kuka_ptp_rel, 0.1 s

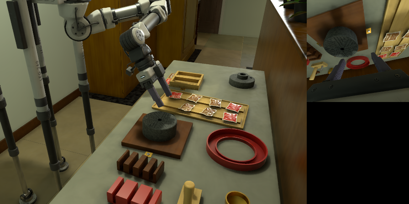R joints -39 103 93 131 -65 -81 84, 680 -162 125, 53 -1 -85, 2 100 0, 78. Torso joints 562. Base. Camera 908 -909 522, -30 83 -47, 94 34 2

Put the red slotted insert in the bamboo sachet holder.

PTP_REL {A1 4.34, A2 0.12, A3 0.54, A4 -2.51, A5 -0.36, A6 -0.76, A7 -1.54}
